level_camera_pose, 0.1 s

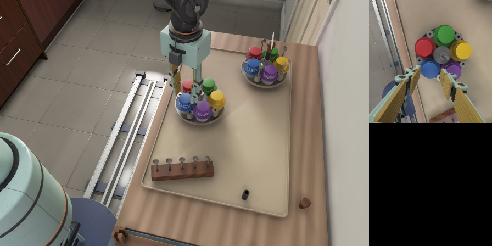R 3 735 652, 0 100 0, 84 0 -54, 55. Camera 1684, 0 81 58, 100 0 0
R501684413500600500584500446055

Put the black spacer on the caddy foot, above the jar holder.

R503677409500600500584500446029
